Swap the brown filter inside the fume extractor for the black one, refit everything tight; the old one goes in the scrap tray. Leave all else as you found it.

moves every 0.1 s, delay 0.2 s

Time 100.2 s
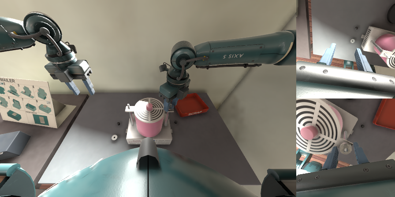C546 R524583319500600500584500555041e596517300 L437570324500600500600500499051e380517274 E500546

R500500500500558500500
R500501500500559499500e496489498
R500501500500558499500
R500500500500558500500
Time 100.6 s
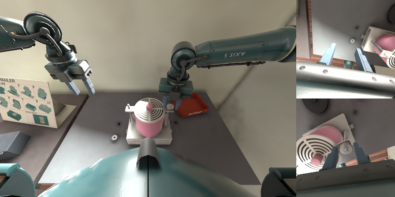C546 R524583319500600500595500469041e596514299 L437570324500600500600500499051e380517274 E500546

R500500500501558500500
R500500500501552500500
R500500500500543500460
R500500500500525500500
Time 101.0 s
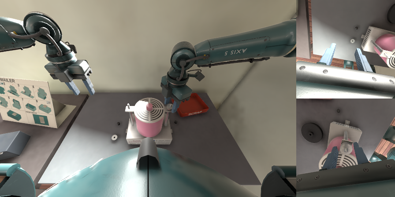C546 R524583319500600500537500407041e594510298 L437570324500600500600500499051e380517274 E500546

R500500500
R500500501500501500500
R500500501500497500500
R500500501500482500500e500500500
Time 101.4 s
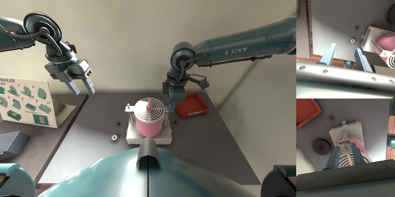C546 R524584319500600500496500400030e594508298 L437570324500600500600500499051e380517275 E500546

R500500501500464500500
R500499501500451500500
R500499501500445500500
R500499501500442500500
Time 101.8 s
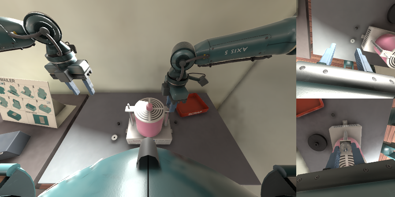C546 R524583319500600500524500403030e594509298 L437570324500600500600500499051e380517275 E500546

R500499501499442500500e502507502
R500499501499441500500
R500499501500442500500
R500498501500442500500
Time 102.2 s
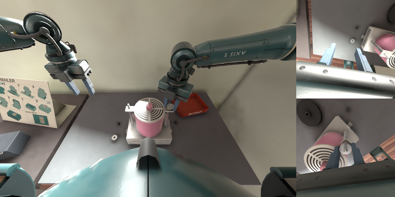C546 R524583319500600500589500455030e595513299 L437569324500600500600500499051e380517274 E500546

R500498501500442500500
R500498501500442500500e501505501
R500498501500442500500
R499498501499441500500
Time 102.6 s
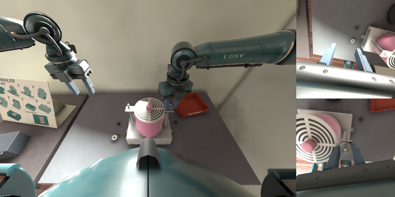C546 R524583318500600500591500541030e596518300 L437570324500600500600500499051e380517274 E500546

R499498501499442501500e501505501
R499498501499441501500
R500497501500441501500
R500497501500442501500
